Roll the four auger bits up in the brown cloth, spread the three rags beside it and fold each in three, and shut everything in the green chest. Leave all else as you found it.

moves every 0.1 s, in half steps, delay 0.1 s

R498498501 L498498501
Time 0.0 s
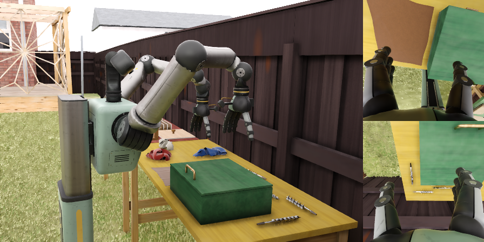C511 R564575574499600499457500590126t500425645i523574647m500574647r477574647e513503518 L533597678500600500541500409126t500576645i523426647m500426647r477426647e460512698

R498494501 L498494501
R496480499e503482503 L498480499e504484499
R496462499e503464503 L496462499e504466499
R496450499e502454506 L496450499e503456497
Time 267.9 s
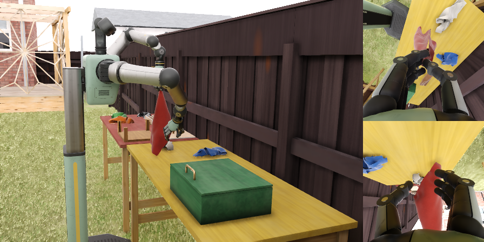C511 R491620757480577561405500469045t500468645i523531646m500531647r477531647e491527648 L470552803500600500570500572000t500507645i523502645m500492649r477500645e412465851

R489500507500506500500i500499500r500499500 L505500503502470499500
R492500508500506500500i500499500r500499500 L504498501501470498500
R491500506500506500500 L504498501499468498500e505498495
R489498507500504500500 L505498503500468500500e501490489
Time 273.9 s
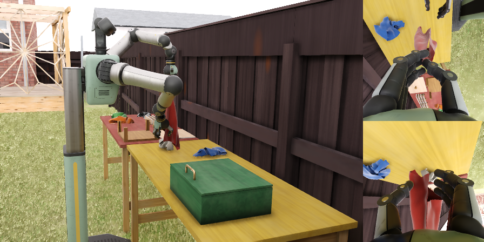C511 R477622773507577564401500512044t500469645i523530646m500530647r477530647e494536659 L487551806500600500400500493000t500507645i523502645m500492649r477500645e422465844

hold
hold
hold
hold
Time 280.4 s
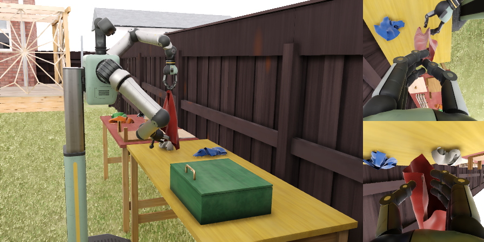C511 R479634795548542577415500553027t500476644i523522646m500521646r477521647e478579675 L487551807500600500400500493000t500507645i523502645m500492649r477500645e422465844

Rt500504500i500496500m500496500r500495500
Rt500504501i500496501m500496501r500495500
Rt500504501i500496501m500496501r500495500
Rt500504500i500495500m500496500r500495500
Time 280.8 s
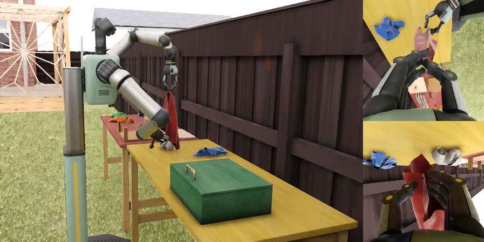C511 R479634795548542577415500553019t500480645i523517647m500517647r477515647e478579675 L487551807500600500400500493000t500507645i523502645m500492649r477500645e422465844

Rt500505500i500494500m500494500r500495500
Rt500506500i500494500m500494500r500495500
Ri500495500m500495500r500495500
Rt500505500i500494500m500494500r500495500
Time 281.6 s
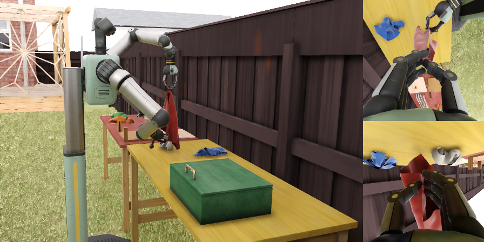C511 R479634795548542577415500553000t500489646i523505647m500507648r477504647e478579675 L487551807500600500400500493000t500507645i523502645m500492649r477500645e422465844

Rt500505499m500496498
Rt500507497i500497499m500493497r500497499
Rt500511495i500496498m500491496r500496498
Rt500512495i500496498m500489496r500495498
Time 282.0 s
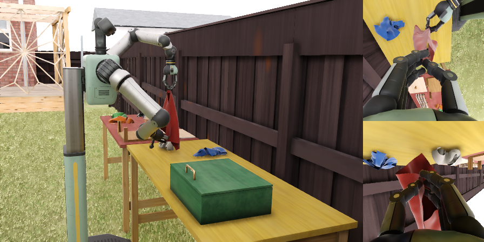C511 R479634795548542577415500553000t500490646i523500647m500507649r477500647e478579675 L487551807500600500400500493000t500507645i523502645m500492649r477500645e422465844

Rr500496498
Rt500511495
hold
hold
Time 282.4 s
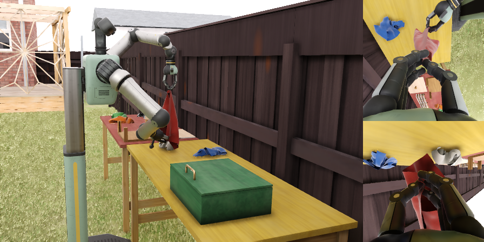C511 R479634795548542577415500553000t500490646i523497646m500508649r477498646e478579675 L487551807500600500400500493000t500507645i523502645m500492649r477500645e422465844

hold
hold
hold
hold
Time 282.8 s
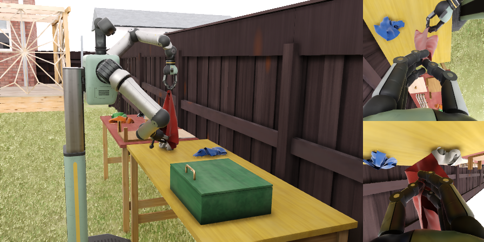C511 R479634795548542577415500553000t500491646i523497645m500508649r477498646e478579675 L487551807500600500400500493000t500507645i523502645m500492649r477500645e422465844

hold
hold
hold
hold
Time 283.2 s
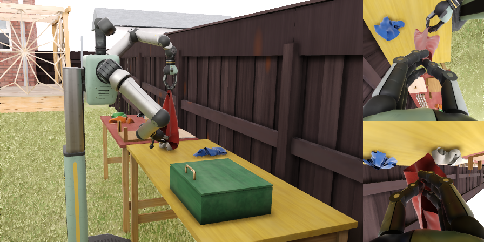C511 R479634795548542577415500553000t500491646i523497645m500508649r477498646e478579675 L487551807500600500400500493000t500507645i523502645m500492649r477500645e422465844

hold
hold
hold
hold
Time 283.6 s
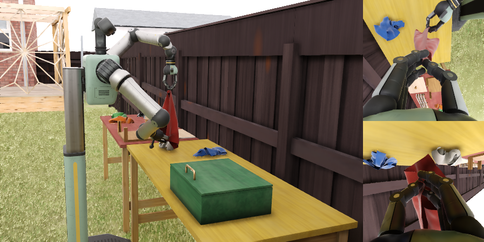C511 R479634795548542577415500553000t500491646i523497645m500508649r477498646e478579675 L487551807500600500400500493000t500507645i523502645m500492649r477500645e422465844

hold
hold
hold
hold
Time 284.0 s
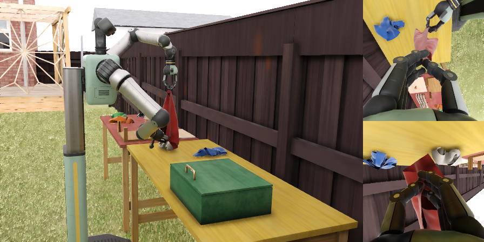C511 R479634795548542577415500553000t500491646i523497645m500508649r477498646e478579675 L487551807500600500400500493000t500507645i523502645m500492649r477500645e422465844

hold
hold
hold
hold
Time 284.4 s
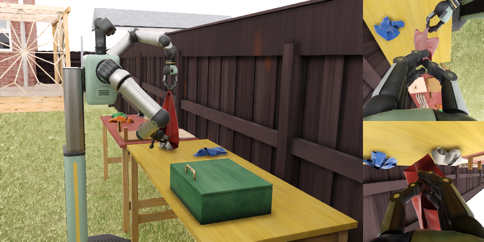C511 R479634795548542577415500553000t500491646i523497645m500508649r477498646e478579675 L487551807500600500400500493000t500507645i523502645m500492649r477500645e422465844

hold
hold
hold
hold
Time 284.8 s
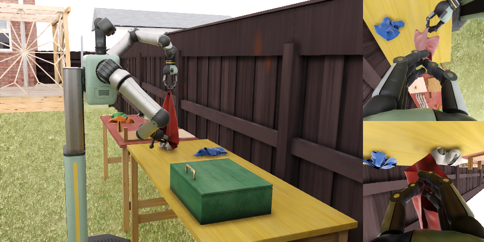C511 R479634795548542577415500553000t500491646i523497645m500508649r477498646e478579675 L487551807500600500400500493000t500507645i523502645m500492649r477500645e422465844

hold
hold
hold
hold
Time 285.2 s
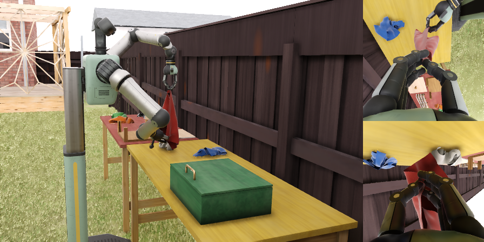C511 R479634795548542577415500553000t500491646i523497645m500508649r477498646e478579675 L487551807500600500400500493000t500507645i523502645m500492649r477500645e422465844

hold
hold
hold
hold
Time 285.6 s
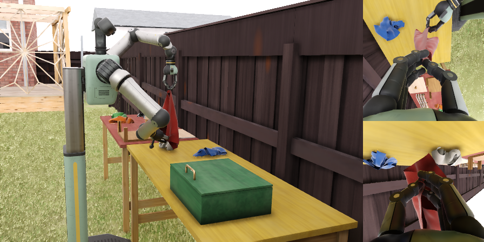C511 R479634795548542577415500553000t500491646i523497645m500508649r477498646e478579675 L487551807500600500400500493000t500507645i523502645m500492649r477500645e422465844

hold
hold
hold
hold
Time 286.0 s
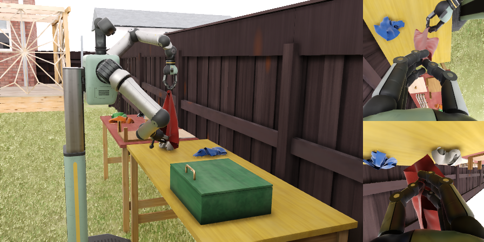C511 R479634795548542577415500553000t500491646i523497645m500508649r477498646e478579675 L487551807500600500400500493000t500507645i523502645m500492649r477500645e422465844

hold
hold
hold
hold
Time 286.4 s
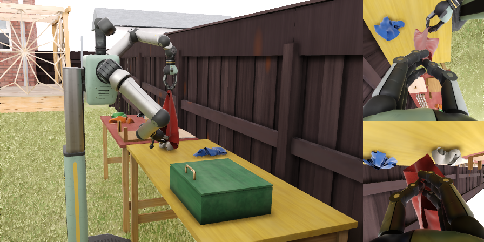C511 R479634795548542577415500553000t500491646i523497645m500508649r477498646e478579675 L487551807500600500400500493000t500507645i523502645m500492649r477500645e422465844

hold
hold
R504496491496498499500 L498498501500502500500
R508494481494496500500 L500498500502506499500
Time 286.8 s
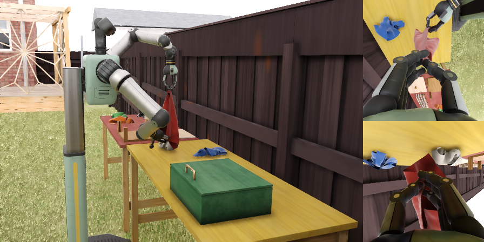C511 R479634794548542577415500553000t500491646i523497645m500508649r477498646e479578674 L487551807500600500400500493000t500507645i523502645m500492649r477500645e422465844

R510492477494496500500 L500498500502508499500
R512492474494496500500 L500498500501508498500
R514490474491494498500 L500498500501508498500
R514488474489494499500 L500498500502510499500e501492489
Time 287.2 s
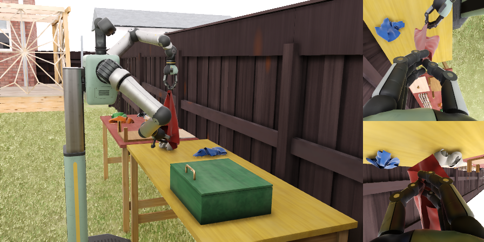C511 R482633789546546576414503550000t500491646i523497645m500508649r477498646e482573668 L488551807501600501400501499000t500507645i523502645m500492649r477500645e422465843

R515486471490494501500 L502498501502510499500
R515486471489494499500 L502498499501510498500
R517484469489494499500e517456471 L500500500501512498500
R517484469489494499500e515456471 L501498502503512497500
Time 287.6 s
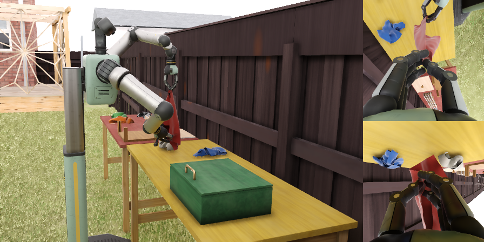C511 R485630783543552574412508546000t500491646i523497645m500508649r477497645e485565662 L488551807502600502400502507000t500507645i523502645m500492649r477500645e421464842

R519482468489494499500e512454468 L501498504504512499500
R519480468489494499500 L501498502502514499500
R520478466487494499500 L502498499501514498500
R518478466487492499500 L502498501501514498500
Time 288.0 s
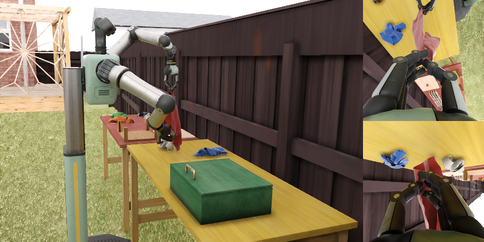C511 R490626776540557571410512541000t500491646i523497645m500508649r477497645e487555654 L489551807503600504402503517000t500507645i523502645m500492649r477500645e421463841

R521476468487492499500 L501498502503514497500
R522474467485492500500 L501500502503514497500
R521474468485492500500 L502502501504514499500
R521476468485492498500 L503504503502514499500
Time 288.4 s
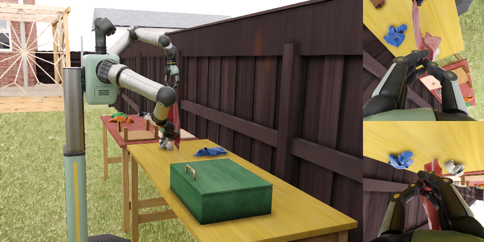C511 R494621769537564568408517534000t500491646i523497645m500508649r477496645e487545648 L490551808506600506404504527000t500507645i523502645m500492649r477500645e422462840

R522478467485492498500 L503506503501516498500
R522478467485492500500e503454489 L501510504503516497500
R522480467485492500500 L501514504503516497500
R521484470485492498500 L501516504503516497500
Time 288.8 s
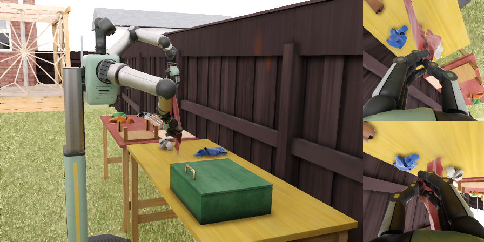C511 R500617761533570563406521527000t500491646i523497645m500508649r477496645e487536644 L492553808508599507408504538000t500507645i523502645m500492649r477500645e422463840

R522484472485492498500 L501520504501516498500
R522484472484492500500 L503522503501516498500
R522488472484492500500 L503524503504516499500
R520488474485492498500 L503524503504516499500e511504493
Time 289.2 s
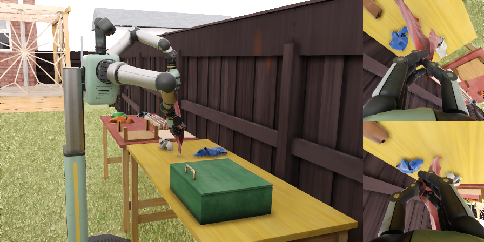C511 R505614754530577556405524518000t500491646i523497645m500508649r477496645e487530642 L493558809510599508413505549000t500507645i523502645m500492649r477500645e423465841

R520486474485492498500 L502526501503516497500
R521486476485492498500 L501526502503516497500
R519488478485492498500 L501530504501516498500
R517490479485492498500 L503530505501516498500
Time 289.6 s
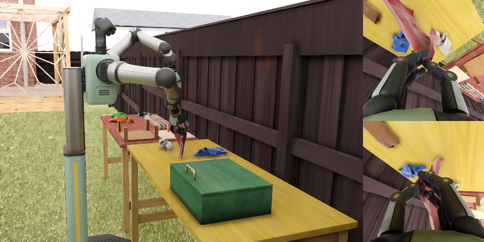C511 R510612748528582550404527510000t500491646i523497645m500508649r477496645e487525642 L494564809512599509420504560000t500507645i523502645m500492649r477500645e425466841

R520488480483492498500 L503530505503516497500
R518488481484492500500e513474517 L501530504503516497500
R518486481485492498500 L501530502503516497500
R516484483485492498500 L501530502503516497500
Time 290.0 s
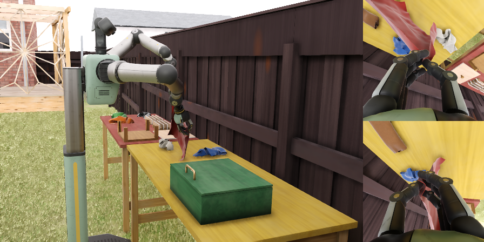C511 R514610744526587542404529500000t500491646i523497645m500508649r477496645e488520644 L495571810515598510428504569000t500507645i523502645m500492649r477500645e427469842

R517484485485492498500 L501528504501516498500e518528512
R517484485485492500500 L501528504501516498500e516530514
R515484488487494499500 L503526505503514497500e514522507
R514482490487494497500 L503524503503514497500
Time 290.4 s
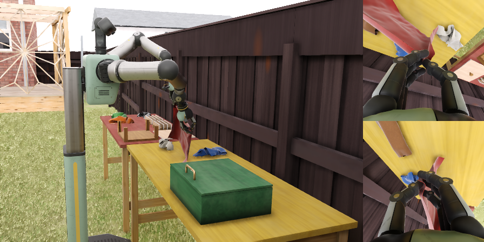C511 R518607740525591534405529491000t500491646i523497645m500508649r477496645e490516646 L497577810518598510437504577000t500507645i523502645m500492649r477500645e430474844

R512478491485492498500 L501520502502514499500
R512478491485492500500 L499520502502514499500e510522508
R513476493487494499500 L501518504503514497500e509526512
R511476493487494499500 L501516504503512497500e509524512
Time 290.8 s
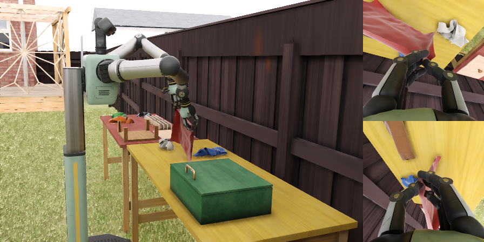C511 R521603738524594526406529483000t500491646i523497645m500508649r477496645e491512650 L498582811520598510445503584000t500506645i523502645m500492649r477500645e431478846

R511474495489494497500 L501514504501512498500
R509476496489494497500 L501512504502512499500
R509474496489494499500 L501510504502512499500
R508472498490496501500 L501508502501512498500
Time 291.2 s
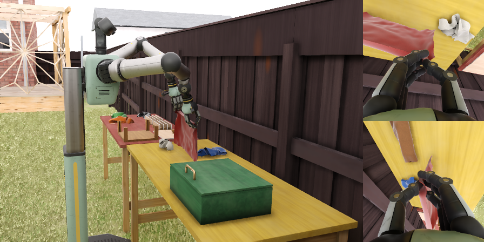C511 R525598736524595518407528475000t500491646i523497645m500508649r477497645e492508654 L499586811522597509454502589000t500506645i523502645m500492649r477500645e432480847

R508470498489496499500 L501506502501510498500
R506472500489494499500 L499504502502510499500
R506474500491496498500 L499504504502510499500
R506474498491496498500 L501502504501508498500
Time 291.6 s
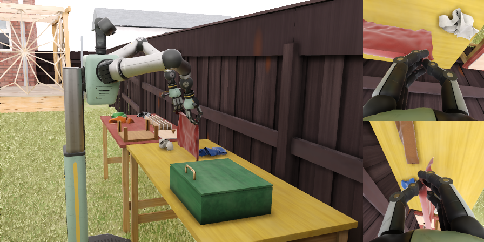C511 R527592736524596513408527471000t500491646i523497645m500508649r477497645e493504658 L500587812523597509461501592000t500506645i523502645m500491649r477500645e432481848

R504474499492496500500 L499500502501508498500
R502476499494496500500 L499500502502508499500
R501484502
R498494501
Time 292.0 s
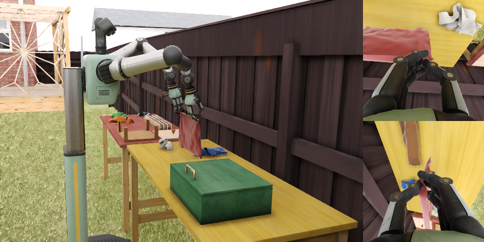C511 R528588736524597509409526466000t500491646i523497645m500508649r477498646e493501661 L500588812525597508466500594000t500506644i523502645m500491649r477500645e432481848

hold
hold
hold
hold
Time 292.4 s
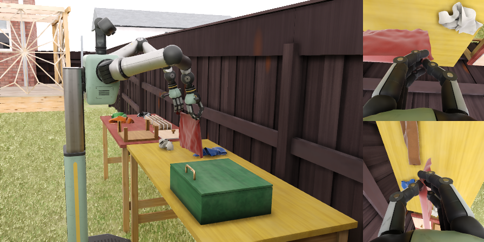C511 R528587736524597509409526466000t500491646i523497645m500508649r477498646e493501661 L500588812525597508466500594000t500506644i523502645m500491649r477500645e432481848

hold
hold
hold
hold
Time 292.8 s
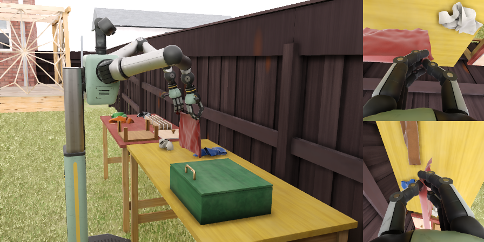C511 R528587736524597509409526466000t500491646i523497645m500508649r477498646e493501661 L500588812525597508466500594000t500506644i523502645m500491649r477500645e432481848

hold
hold
hold
hold
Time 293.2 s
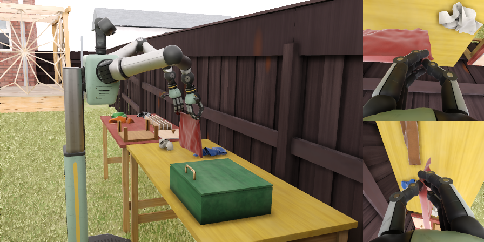C511 R528587736524597509409526466000t500491646i523497645m500508649r477498646e493501661 L500588812525597508466500594000t500506644i523502645m500491649r477500645e432481848

hold
hold
R497500497 L497500497
R498502492500502500500 L498500494
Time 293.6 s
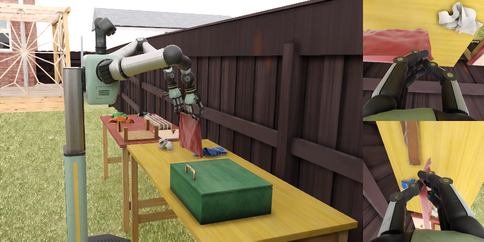C511 R528587736524597509409526466000t500491646i523497645m500508649r477498646e493501661 L500588812525597508466500594000t500506644i523502645m500491649r477500645e432481848

R499504488 L503502489500502500500
R497504482500504500500 L506504484
R498506476500504500500e495500487 L509508479502504499500
R499508471500504500500 L512508474502504499500
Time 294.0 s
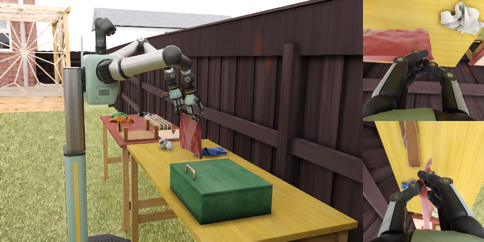C511 R528589732524597508409526469000t500491646i523497645m500508649r477498646e492501658 L502589808525597508468500595000t500506644i523502645m500491649r477500645e435482845

R500508467500506500500 L513508472500504500500e522506474
R501510465500506500500 L514508467500506500500e523506471
R501510463500506500500 L516510467500506500500e526512473
R500510461500506500500 L516512465500506500500e526514473
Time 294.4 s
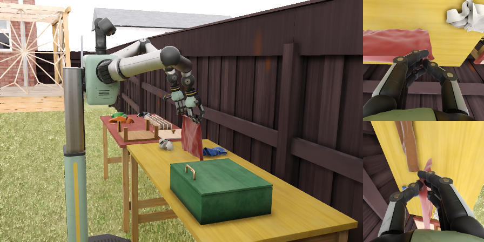C511 R529591725525597507407526472000t500491646i523497645m500508649r477498646e490503652 L506591801525597508471500596000t500506644i523502645m500491649r477500645e440483839

R500512461500506500500 L518512464499506498500e525514469
R500512461500506500500 L518512464499506498500
R500510459500506500500 L516512465500506500500
R498510461500506500500 L516512467500508500500
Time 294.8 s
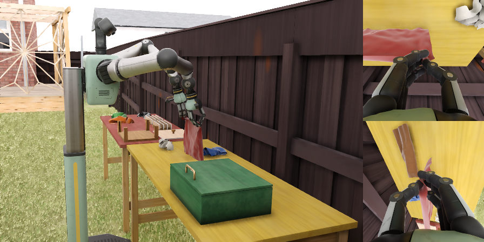C511 R529594716525597506406526477000t500491646i523497645m500508649r477498646e487505645 L510595793525597506476500597000t500506644i523502645m500491649r477500645e445486833

R499510463500506500500 L517510469
R499510465499506498500 L515510469499506498500
R500510469499506498500 L513508472
R499508471500506500500 L512508474500504500500
